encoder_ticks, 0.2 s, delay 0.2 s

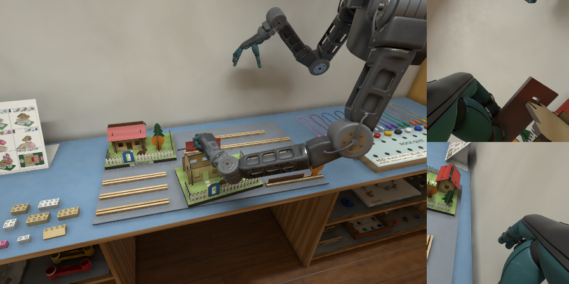R joints 11 19 -22 132 7 -101 30, 459 -160 356, 0 0 -100, 100 0 0, 96, tips 15 -12 123, 21 106 124, 4 106 125, -13 107 122. L joints 5 18 -1 64 126 -52 -131, 571 253 145, 70 -41 -59, -32 56 -77, 0, tips 16 -40 124, 21 -55 125, 3 -54 123, -10 -40 67. Torso joints 604. Base. Camera 310 996 705, 21 -80 -57, -97 -26 0
2179,2269,1797,3546,2125,904,2385,96,15,-12,123,21,106,124,4,106,125,-13,107,122,2101,2256,2038,2777,3479,1458,561,0,16,-40,124,21,-55,125,3,-54,123,-10,-40,67,604,0,0,2048

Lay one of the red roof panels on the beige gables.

2179,2269,1797,3546,2126,904,2385,96,15,-12,123,21,106,124,4,106,125,-13,107,122,2103,2255,2040,2769,3479,1454,557,0,16,-53,119,20,-49,122,4,-48,120,-10,-40,66,604,0,0,2048
